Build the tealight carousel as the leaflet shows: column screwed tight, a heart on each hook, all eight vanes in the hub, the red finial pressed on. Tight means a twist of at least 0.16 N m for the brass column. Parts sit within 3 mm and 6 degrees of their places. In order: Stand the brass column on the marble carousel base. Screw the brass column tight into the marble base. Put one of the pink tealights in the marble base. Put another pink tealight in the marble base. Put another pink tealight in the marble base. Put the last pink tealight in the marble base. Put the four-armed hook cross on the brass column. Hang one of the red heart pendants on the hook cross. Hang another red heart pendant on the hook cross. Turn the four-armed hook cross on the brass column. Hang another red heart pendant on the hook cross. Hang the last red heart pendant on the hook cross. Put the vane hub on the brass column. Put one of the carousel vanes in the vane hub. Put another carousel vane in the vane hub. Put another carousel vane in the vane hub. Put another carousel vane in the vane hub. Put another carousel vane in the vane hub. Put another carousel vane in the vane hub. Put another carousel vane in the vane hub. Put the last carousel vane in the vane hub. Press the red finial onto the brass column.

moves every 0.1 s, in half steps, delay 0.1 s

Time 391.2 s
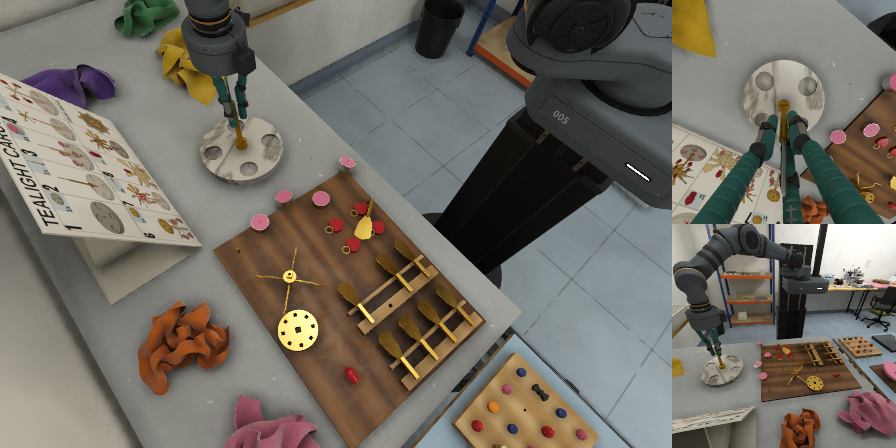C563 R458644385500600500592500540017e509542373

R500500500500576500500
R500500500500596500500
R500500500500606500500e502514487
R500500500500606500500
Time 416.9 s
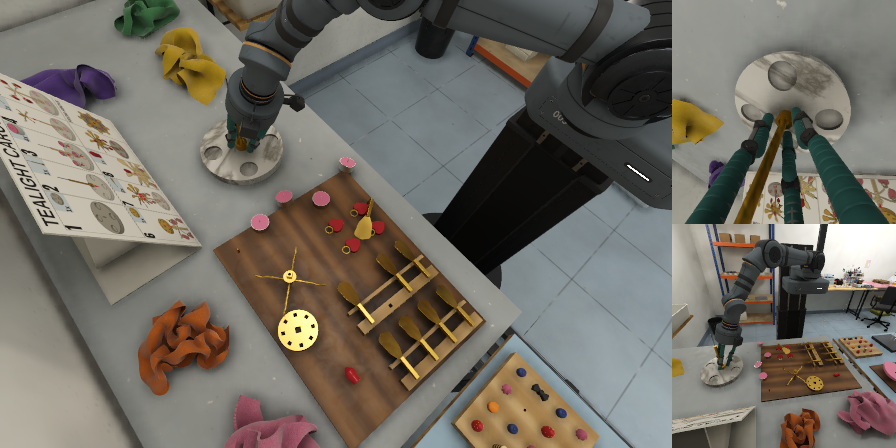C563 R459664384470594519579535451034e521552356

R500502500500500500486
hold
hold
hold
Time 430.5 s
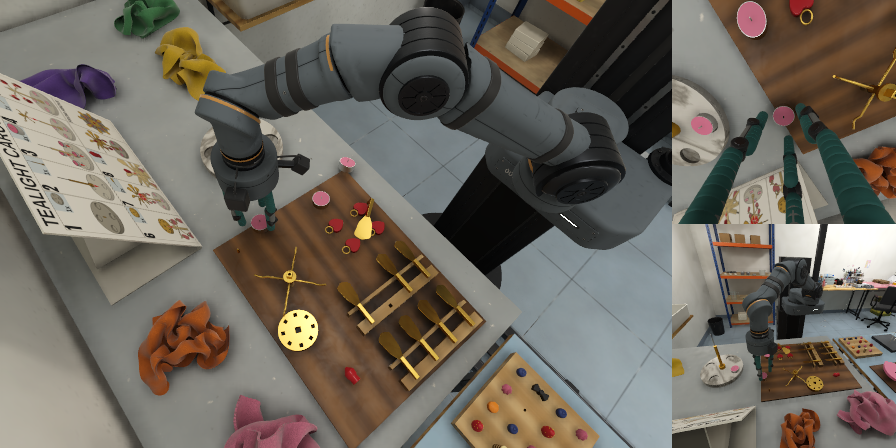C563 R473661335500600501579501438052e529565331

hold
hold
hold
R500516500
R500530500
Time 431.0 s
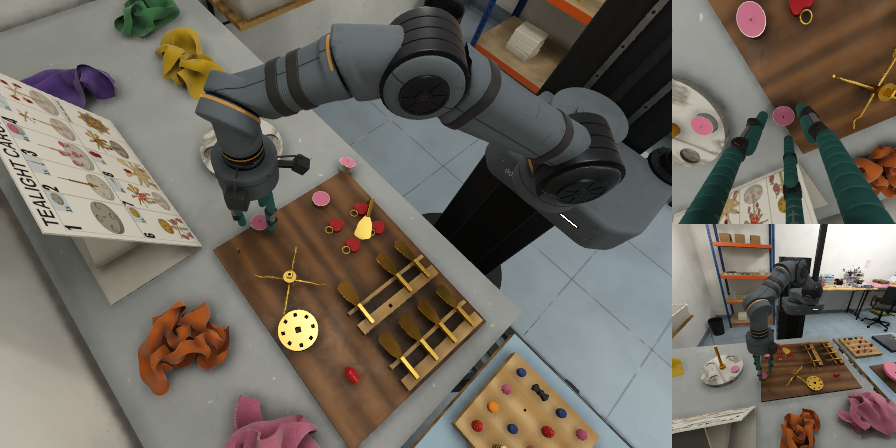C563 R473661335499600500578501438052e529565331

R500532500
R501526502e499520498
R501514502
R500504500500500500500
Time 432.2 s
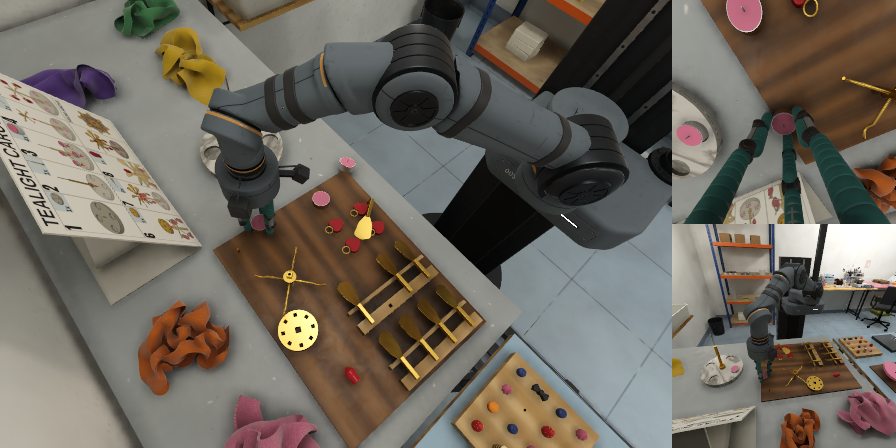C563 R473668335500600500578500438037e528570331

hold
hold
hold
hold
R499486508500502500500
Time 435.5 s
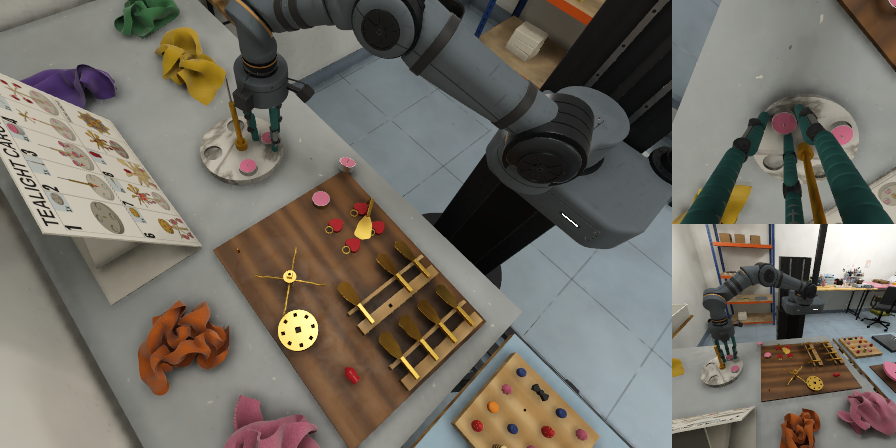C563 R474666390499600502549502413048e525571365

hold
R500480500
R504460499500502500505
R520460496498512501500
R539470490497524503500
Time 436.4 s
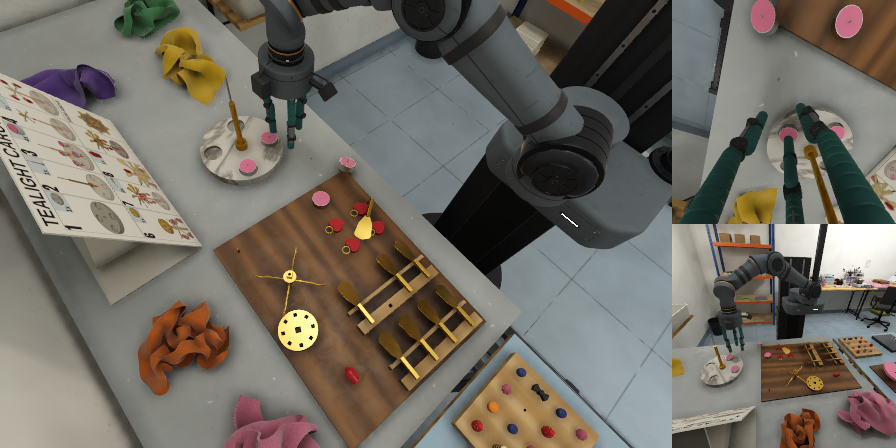C563 R488657387497600499519500402053e538560360

R612502470489570496500e580468483
R599504474489564496500e573472486
R581508477490552495500e556478491
R562514483493538495500e537488497
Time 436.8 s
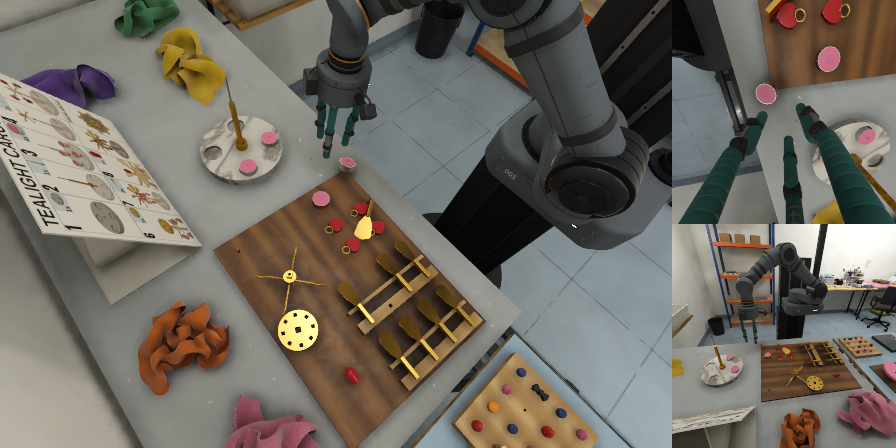C563 R512657381494600493467491406053e557551356

R533524489496522495500
R513526494497510497500
R503516497
hold
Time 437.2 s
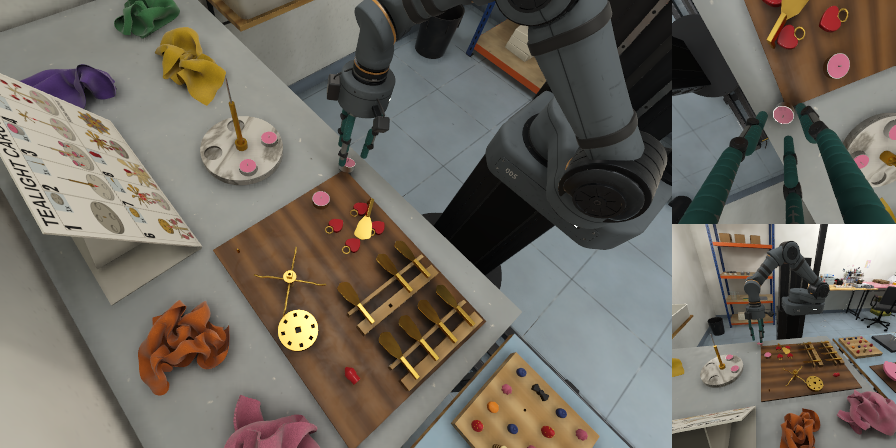C563 R521661378494599491449489415052e562551356

R500500500
hold
hold
R497516500
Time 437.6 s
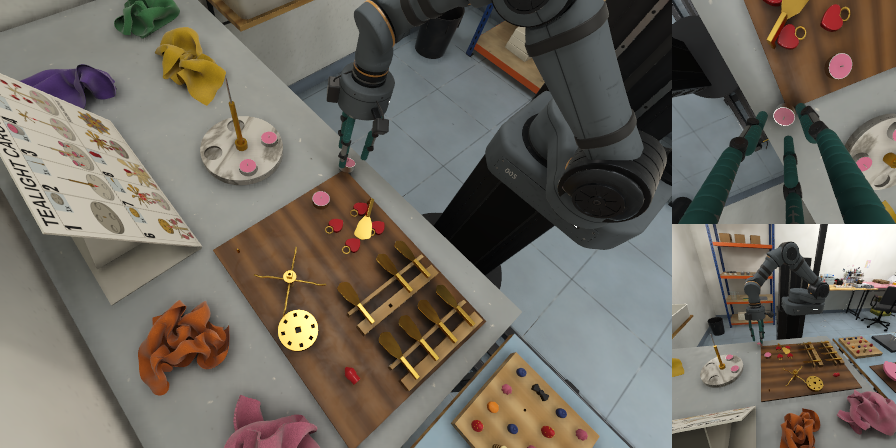C563 R521662378494599491449489415053e562551356

R496530498
R496532498
R499524498
R500514500
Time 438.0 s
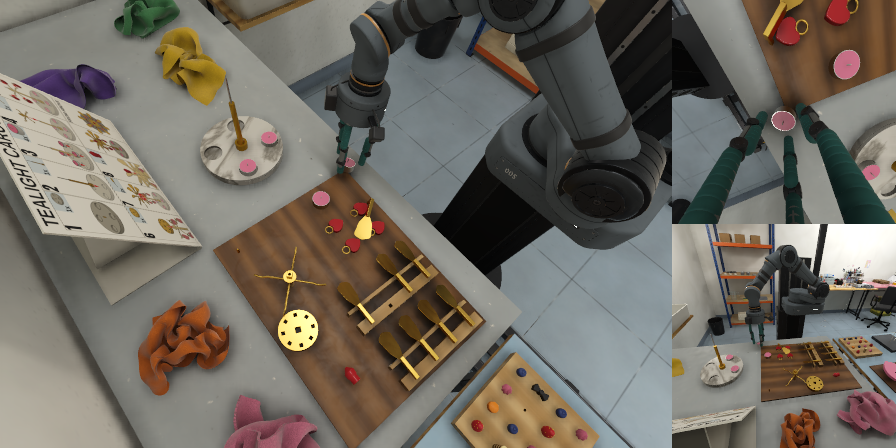C563 R520668378495599490449489415053e560554357

R500504500
hold
R500500500500500500475
hold
R500500500
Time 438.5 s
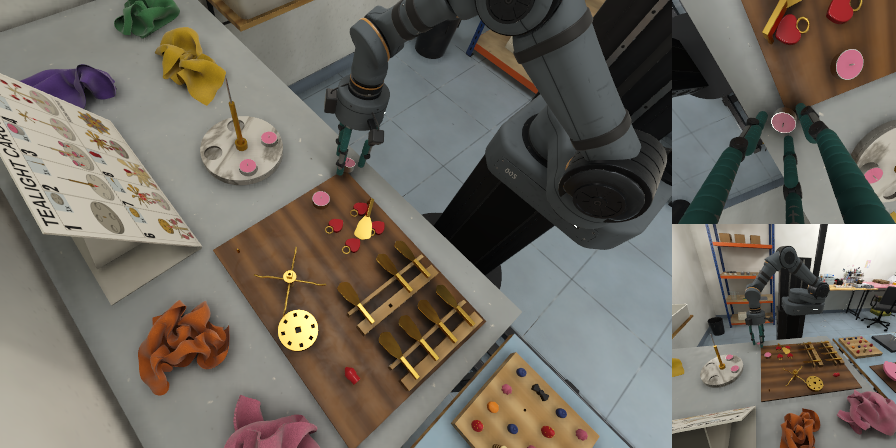C563 R520669377494599491449489415052e559555357

hold
hold
hold
hold
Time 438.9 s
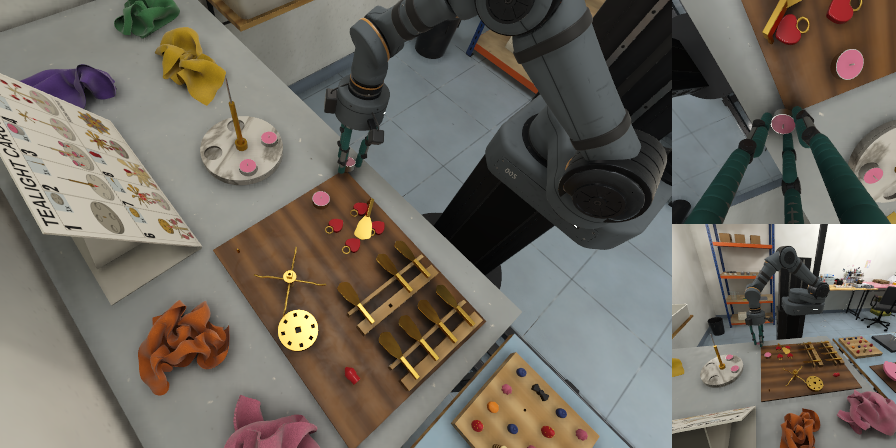C563 R520669377494599491449489415037e559555357

hold
hold
hold
R491486502500492500500
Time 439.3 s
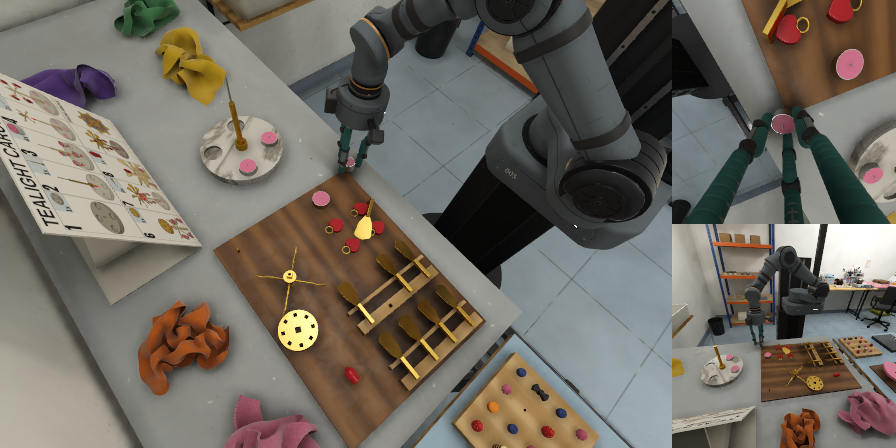C563 R520669377494599491449489415037e559555357

R481474506500482503500
R458474516502460506500
R435480523504440510500
R419482529505424512500
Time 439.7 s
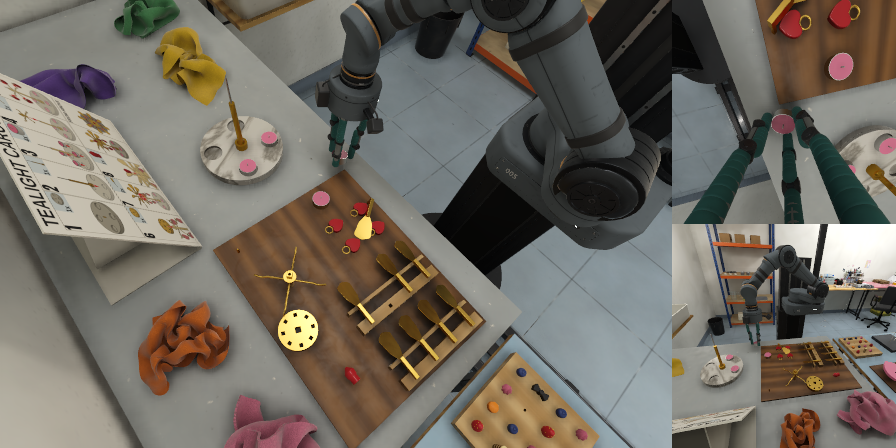C563 R513664380493599490471489405037e557554358

R409480532506416516500
R403478535507412517500
R406478535509410516500
R403478535510408518500
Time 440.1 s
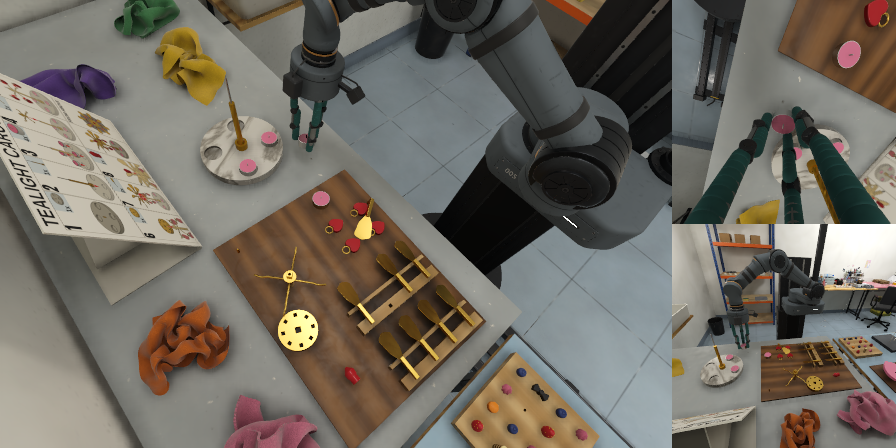C563 R491659388490599490543495410037e542560364

R404480533510412518500
R404484533512412519500
R407490534512412519500e448538538
R409500532513416518500e448544538
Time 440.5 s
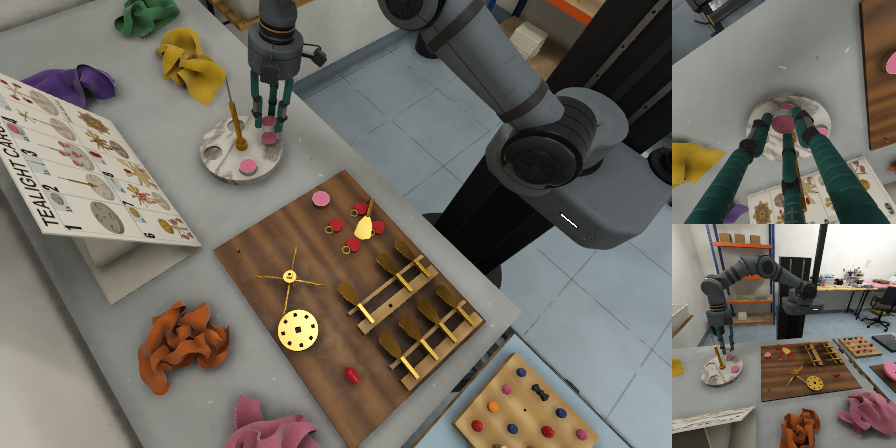C563 R472655394486598489587507451037e532564370

R416510529513424518500
R432520525510438515500
R449524518508454512500
R470526511505474509500
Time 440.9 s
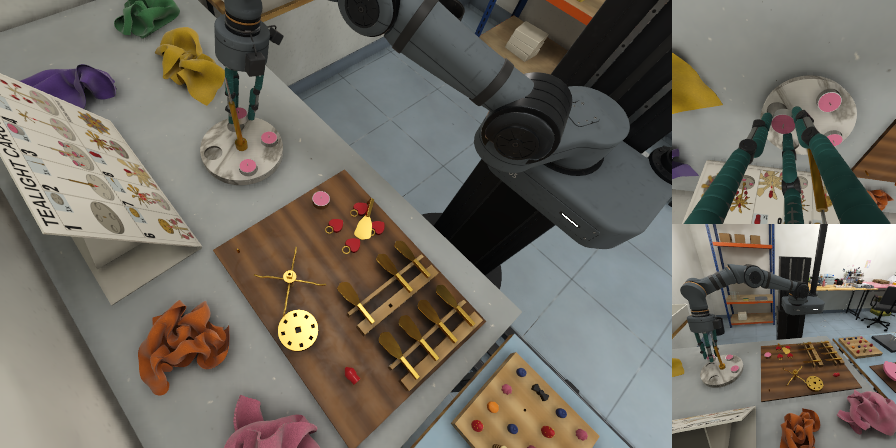C563 R456658400483598489598518503037e521574379

R487526503502490506500
R497516500
hold
hold
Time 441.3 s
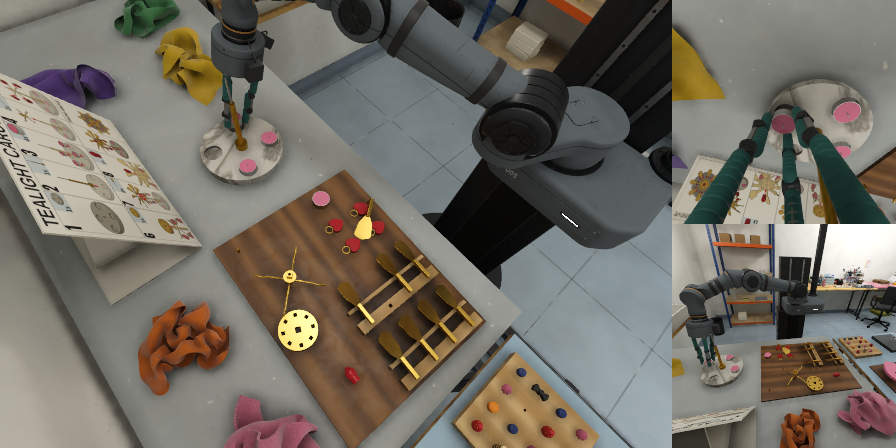C563 R453662401480597489597521511037e518578381

R502510499
R500520497
R499520498
R500516500
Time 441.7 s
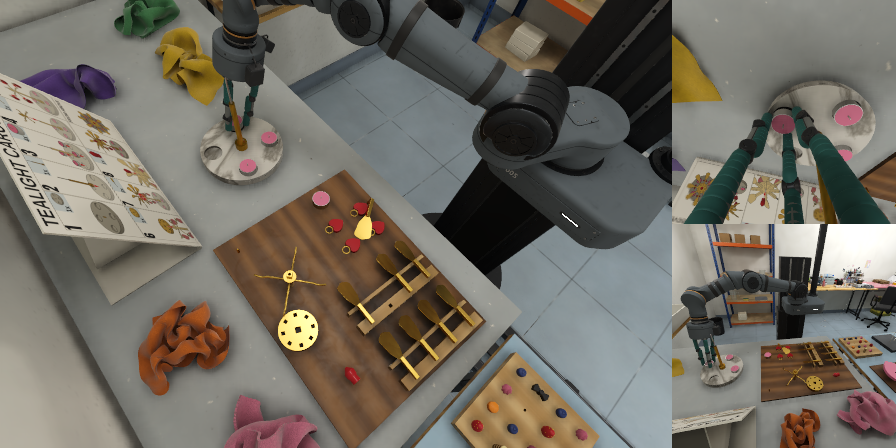C563 R453665401480597489597521511037e518579381

hold
R500514500500500500510
hold
hold
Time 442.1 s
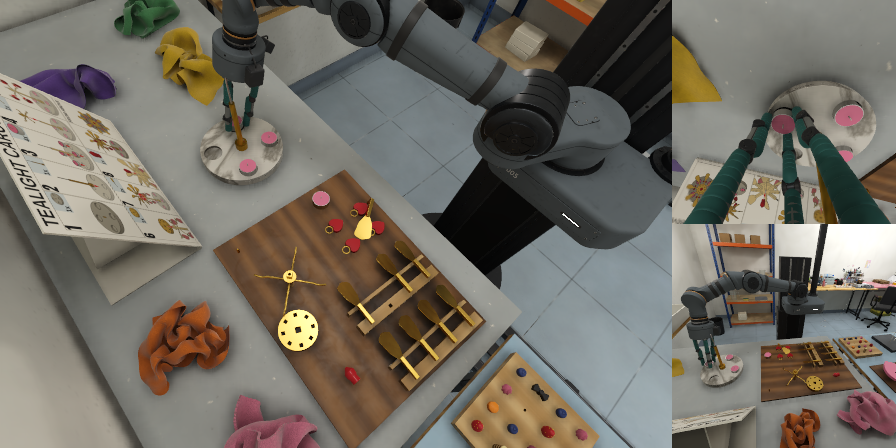C563 R453665401481597489597521511039e518579381

hold
hold
hold
R496492498
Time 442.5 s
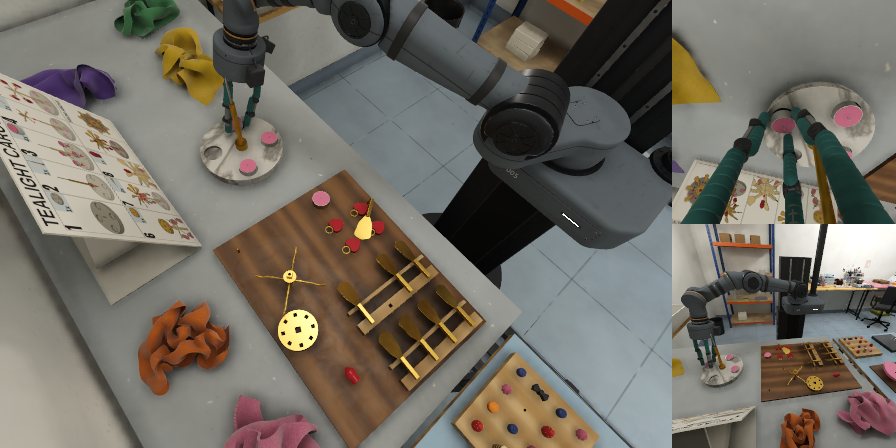C563 R454665401481598489597520511046e518580381

R499472498498498501504
R514462504500498500500
R536466508503498500500
R563474508503494497500
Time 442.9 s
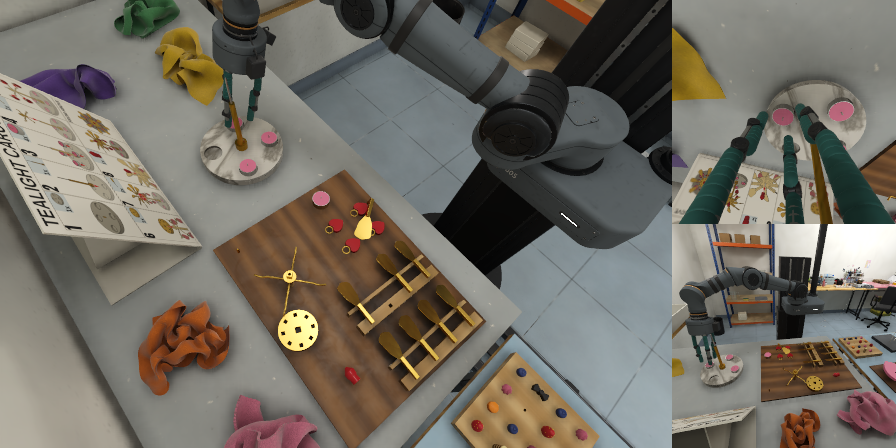C563 R456659402481598489597520512052e519576381

R585476505505492493500
R598480491506490492500
R600486468506490492500e560454450
R590492439506490489500
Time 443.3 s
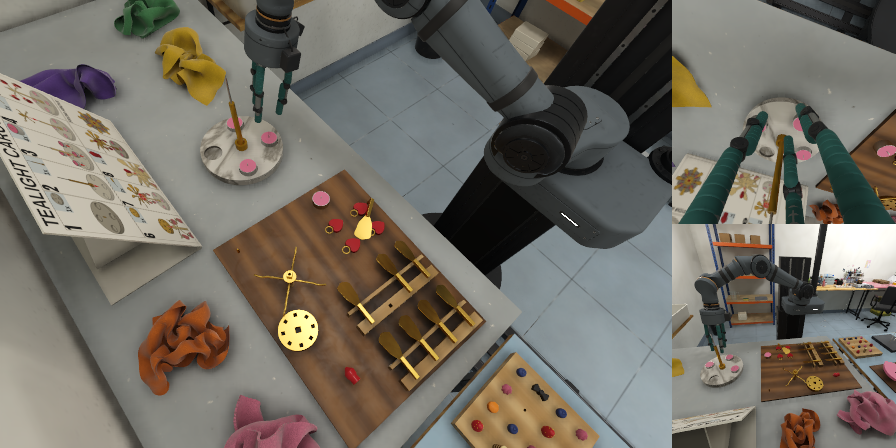C563 R474655401484598492597517518052e530564376

R580498419506488489500
R570502410506488489500
R566504402506490489500
R556506397506490489500
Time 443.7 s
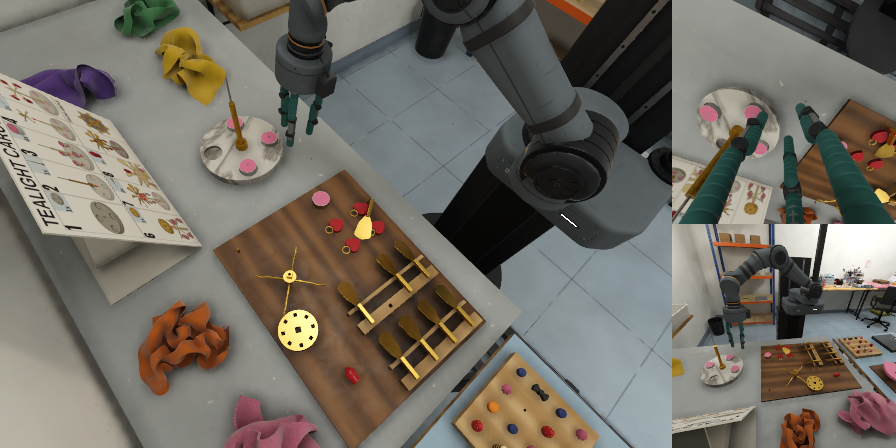C563 R491654383490599495596511527052e543555361

R549506395505490488500
R542506402504490489500
R536508410503490492500
R529514427502492493500
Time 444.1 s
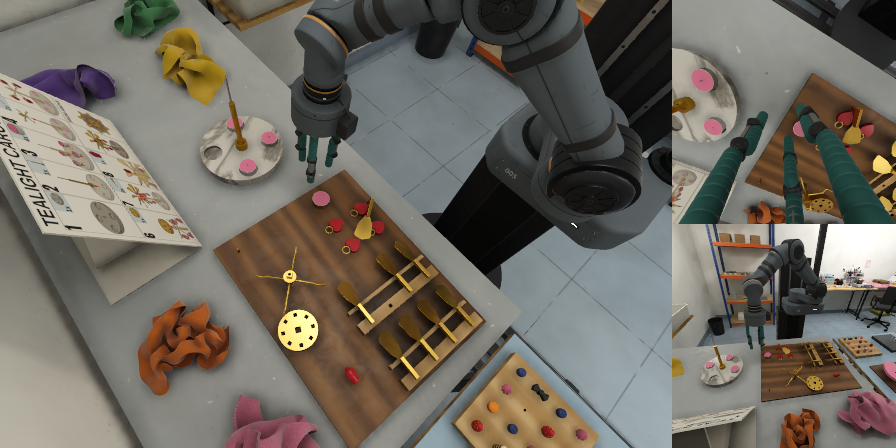C563 R501655361497600499594503534052e550550345

R519520446502496496500
R510526470500498497500
R504524489500498497500
R500516497
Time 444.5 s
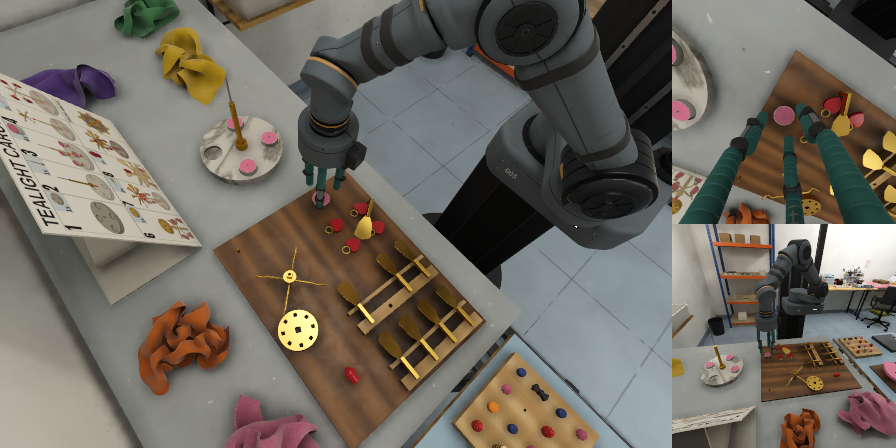C563 R505660351500600500593500537052e552550338

hold
hold
hold
R498514501
R498528501e491520502
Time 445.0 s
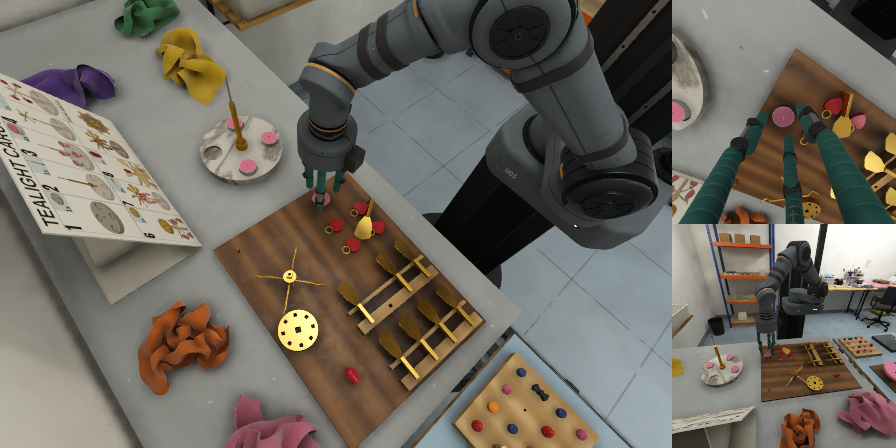C563 R505661351500600500593500537052e551551338

R498530501e496522501
R500524500
R499514498
hold
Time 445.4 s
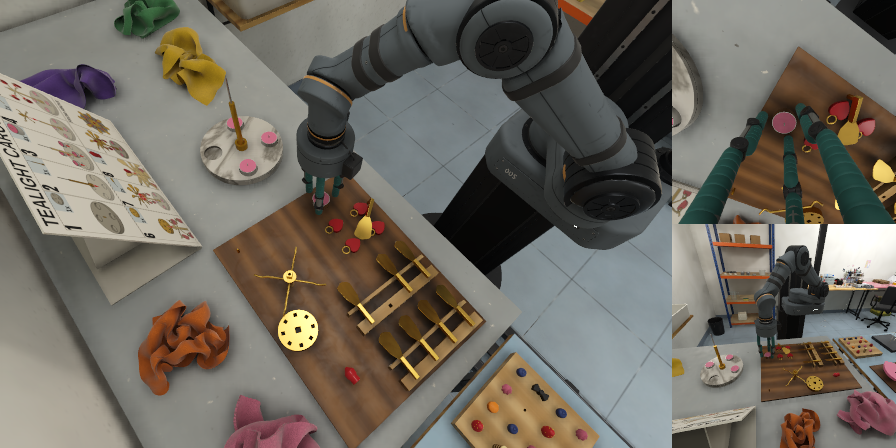C563 R505667351500600500593500538052e549555338

hold
R502500499500500500476
hold
R501500502
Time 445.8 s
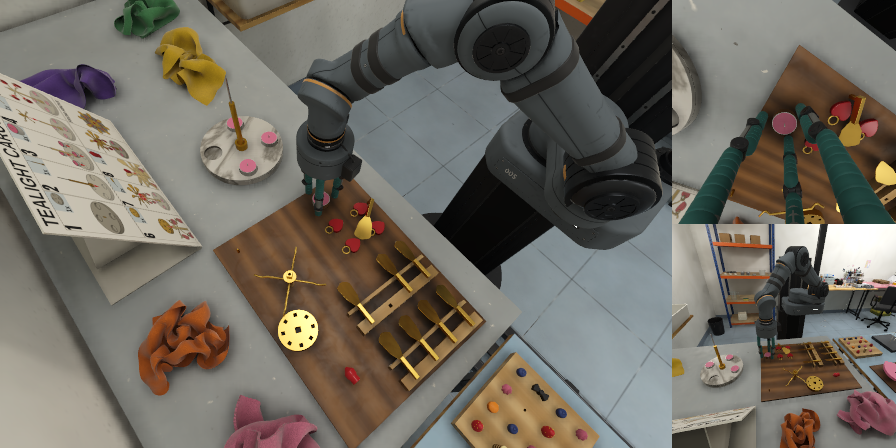C563 R505668351500600500593500538050e549555338

hold
hold
hold
hold
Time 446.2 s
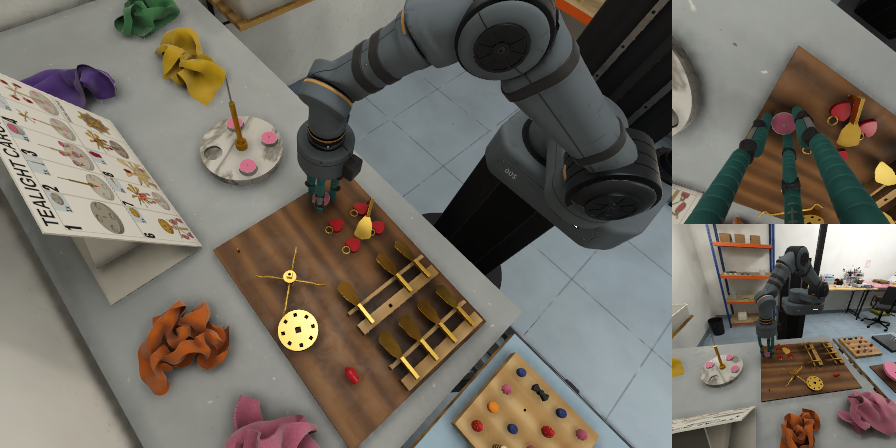C563 R505668351500600500593500538037e549555338

hold
hold
hold
R493486498500508500500
R486472496500520500500
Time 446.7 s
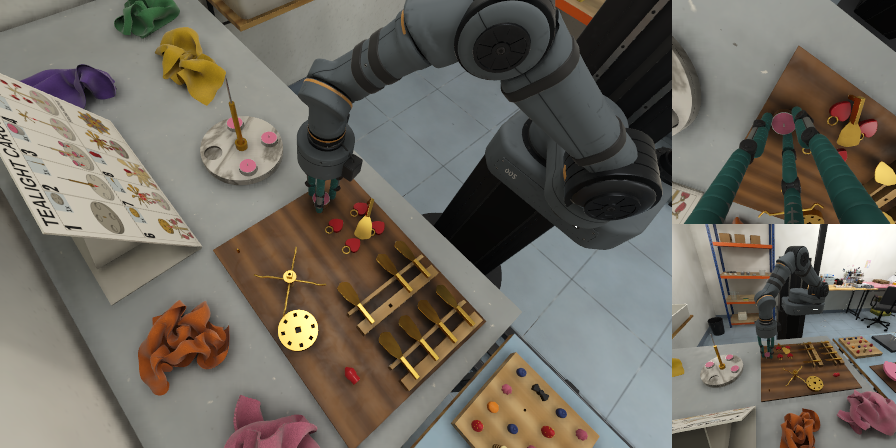C563 R505668351500600500593500537036e549555338

R475470493500542500500
R464474489500564500500
R451474487499578498500
R444472485497586500500
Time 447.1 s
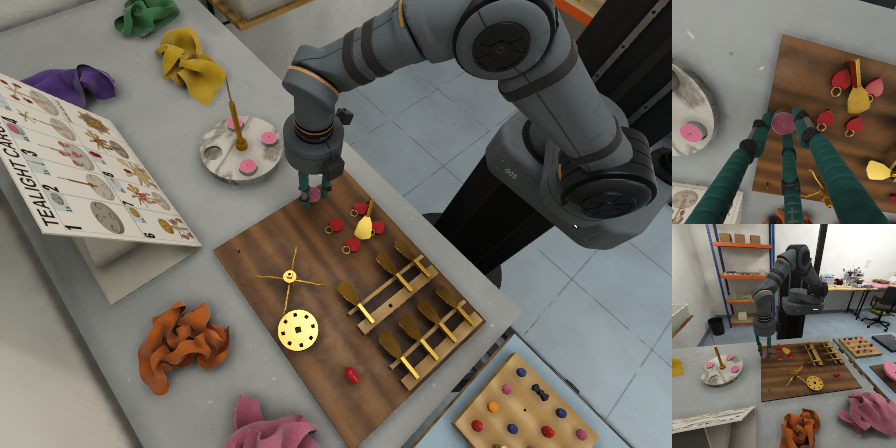C563 R497660349501600500600499491036e546555337

R444472485498592501500
R447472485500592500500
R444476485500590500500
R446484487500584500500e468530496
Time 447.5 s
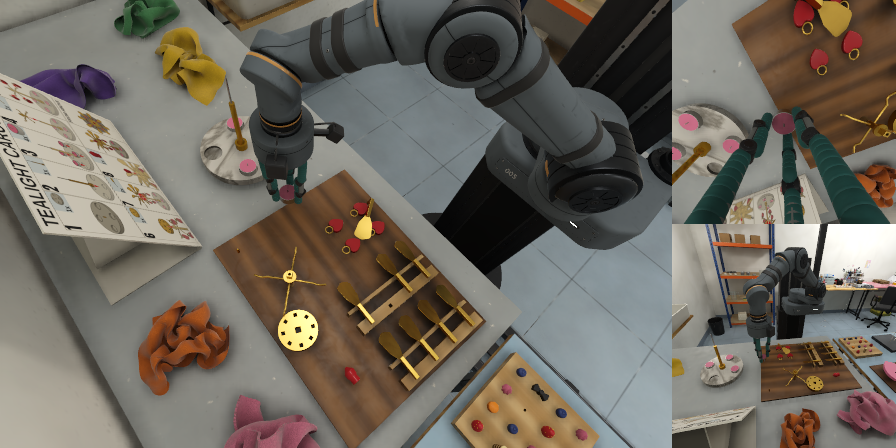C563 R485654345501600500570499429036e538558336

R453490488498572501500
R461494489500558503500
R472496493500542503500
R482498495500528500500
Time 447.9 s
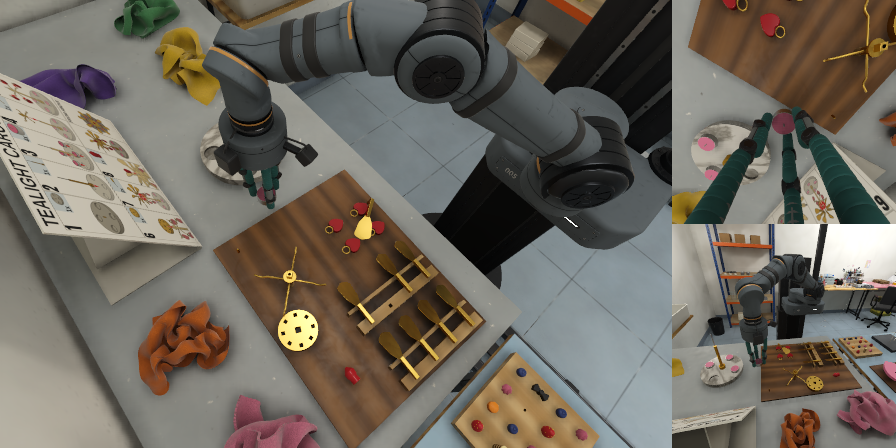C563 R476652343501600500531499405036e532563335

R490500498500514500500
hold
hold
R502500499
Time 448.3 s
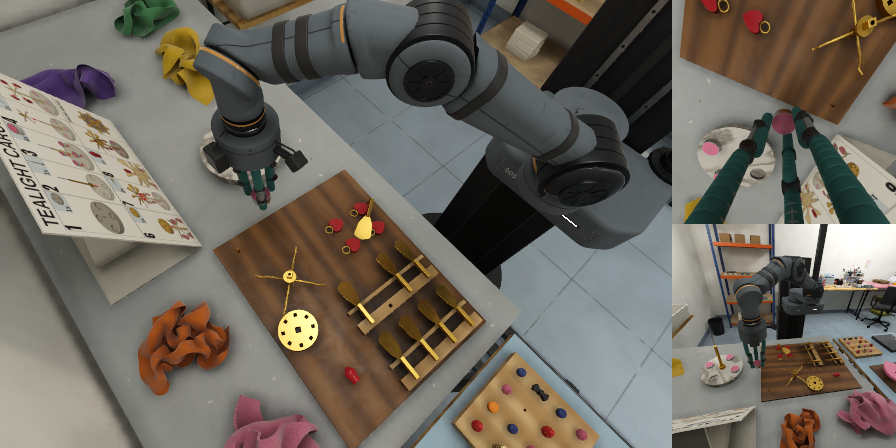C563 R475652343501600500525499403036e531564335

B500499500
B500491500
B500477500
B499462500
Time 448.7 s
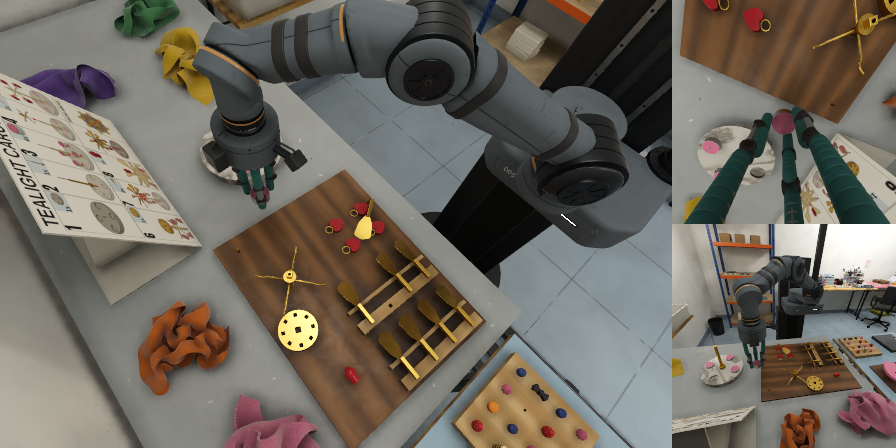C563 R473652344500600500525500403036e531564336

B499451500
B500446499
B499448499
B499457500
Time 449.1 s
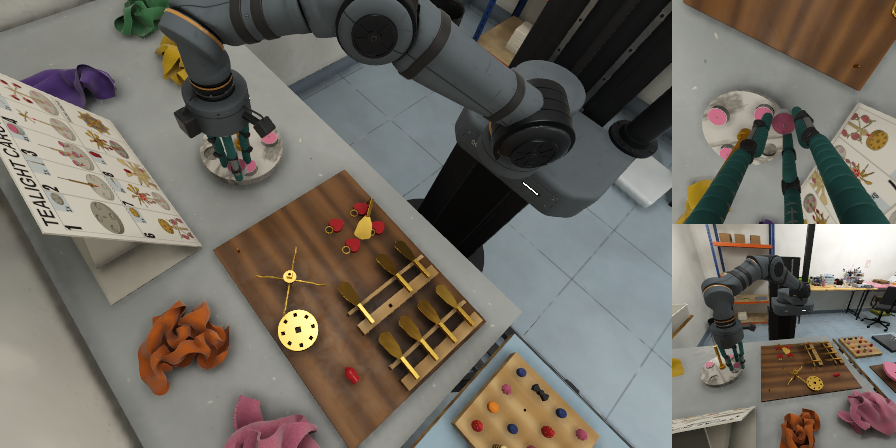C563 R459653362501600500525499403036e518564351

B500470500
B500486500
hold
hold
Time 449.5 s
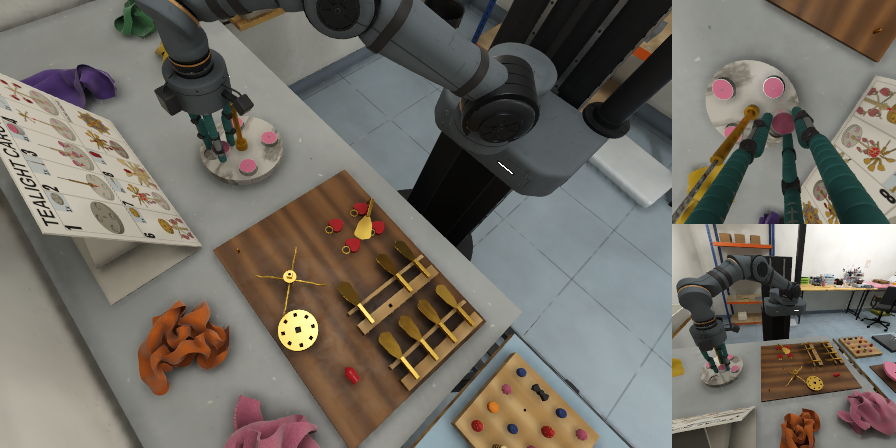C563 R451653370501600499525499403036e508564363

hold
hold
hold
hold
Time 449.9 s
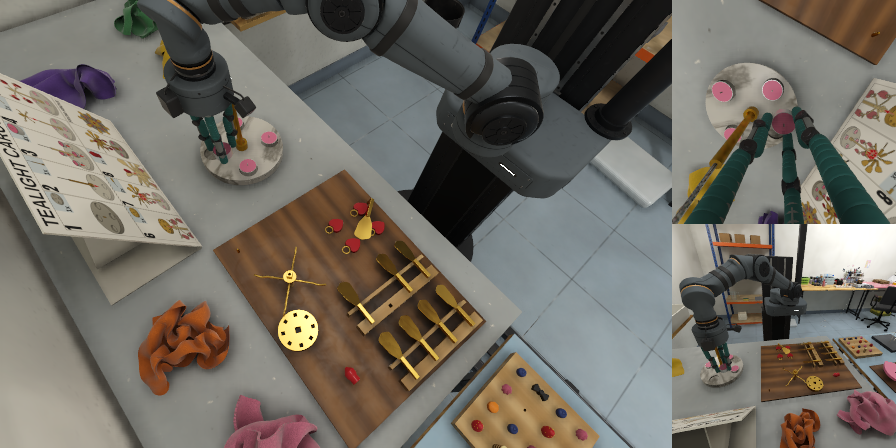C563 R452653370501600500525499403036e509564362

hold
R488486513
R476476527
R468492533
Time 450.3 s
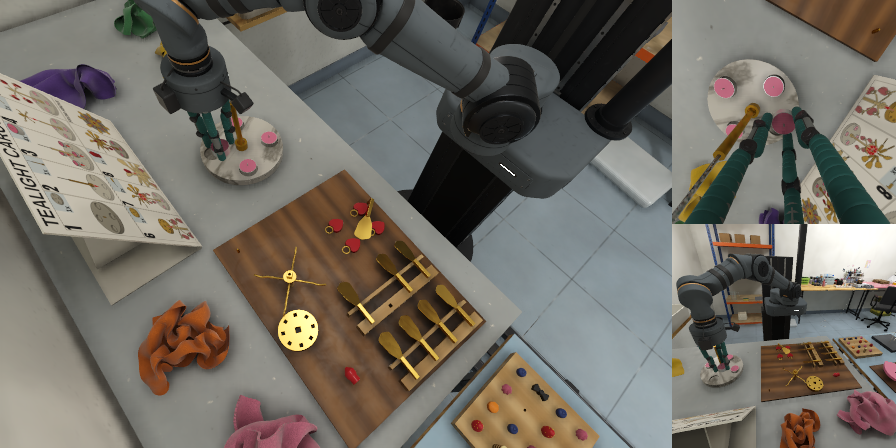C563 R450650371501600500525500403036e508564363

R467518535
R470542529
R476556521
R486550512
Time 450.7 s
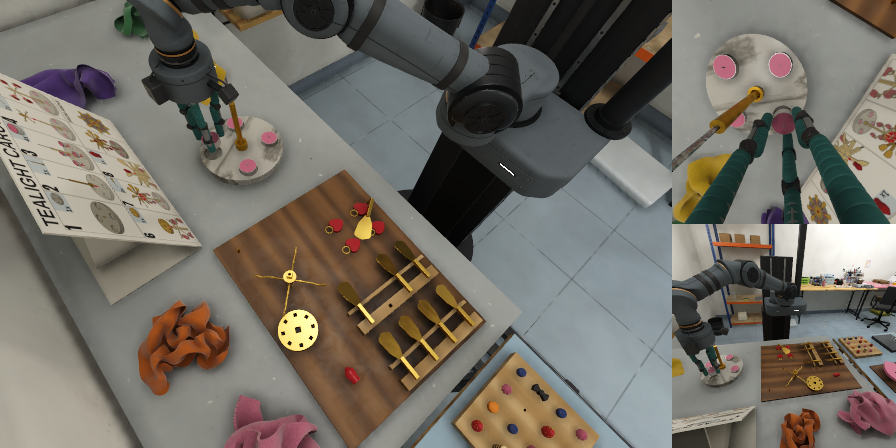C563 R443656378502600500525499403036e501568369

R494536505
hold
R500504500
hold
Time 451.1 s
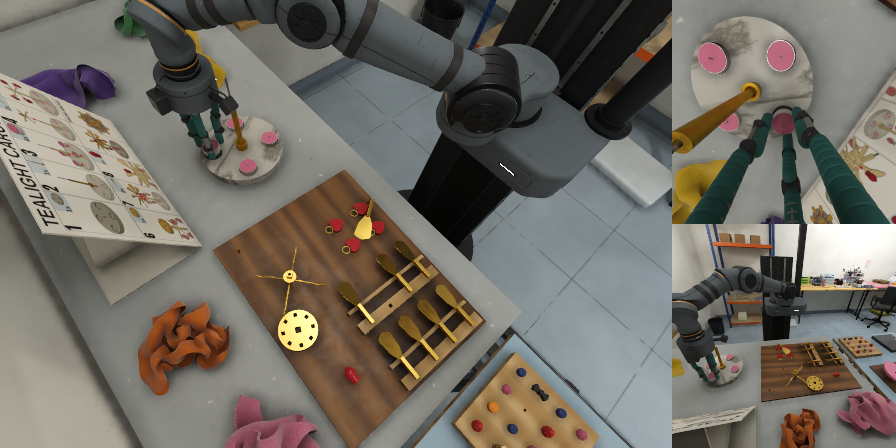C563 R442662379501600500525499403036e498573370

hold
hold
R503508500
R503516500
R500518500
